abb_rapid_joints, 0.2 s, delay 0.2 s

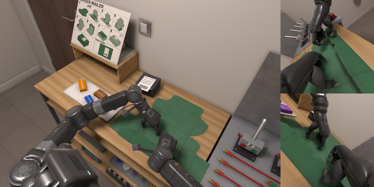R joints 116 37 -94 119 54 -69 72, 547 -53 860, 18 6 -98, 93 30 20, 24, tips 17 20 105, 16 75 108, 6 43 74, -10 41 66, -22 39 60. L joints 91 24 -57 75 93 -83 -39, 598 59 837, 1 0 -100, -8 100 0, 43, tips 16 -9 124, 14 -89 125, 6 -44 73, -10 -41 65, -21 -39 59. Torso joints 124. Base. Camera 142 -248 1686, 53 44 -73, 63 -77 0
T_ROB_R: MoveAbsJ [116.0,37.5,-93.7,118.7,53.8,-68.9,72.4], vmax, fine, tool0;
T_ROB_R: g_MoveTo 23.9;
T_ROB_R: Set_thumb [17.1,20.1,105.3];
T_ROB_R: Set_index [16.3,74.8,107.5];
T_ROB_R: Set_middle [6.4,43.2,74.3];
T_ROB_R: Set_ring [-9.8,40.6,66.1];
T_ROB_R: Set_little [-21.6,39.1,59.7];
T_ROB_L: MoveAbsJ [91.2,24.3,-56.7,75.0,93.0,-83.5,-39.2], vmax, fine, tool0;
T_ROB_L: g_MoveTo 42.7;
T_ROB_L: Set_thumb [15.9,-8.7,124.0];
T_ROB_L: Set_index [14.3,-88.8,124.8];
T_ROB_L: Set_middle [6.5,-43.8,72.8];
T_ROB_L: Set_ring [-9.9,-40.8,64.6];
T_ROB_L: Set_little [-21.4,-39.4,58.5];
Set_torso [124.3];
Set_base [0.0,0.0,0.0];

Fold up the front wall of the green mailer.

T_ROB_R: MoveAbsJ [118.2,40.9,-91.3,120.9,64.3,-65.0,60.2], vmax, fine, tool0;
T_ROB_R: g_MoveTo 25.1;
T_ROB_R: Set_thumb [14.9,18.6,106.2];
T_ROB_R: Set_index [16.9,74.1,106.8];
T_ROB_R: Set_middle [6.0,43.3,74.7];
T_ROB_R: Set_ring [-9.9,40.6,66.1];
T_ROB_R: Set_little [-21.4,39.1,59.8];
T_ROB_L: MoveAbsJ [90.1,24.6,-57.2,75.0,92.6,-83.1,-40.0], vmax, fine, tool0;
T_ROB_L: g_MoveTo 47.9;
T_ROB_L: Set_thumb [14.5,-4.0,124.3];
T_ROB_L: Set_index [15.4,-90.4,125.1];
T_ROB_L: Set_middle [6.5,-43.8,72.9];
T_ROB_L: Set_ring [-10.0,-40.8,63.9];
T_ROB_L: Set_little [-20.7,-39.6,58.0];
Set_torso [123.1];
Set_base [-0.1,0.1,0.0];
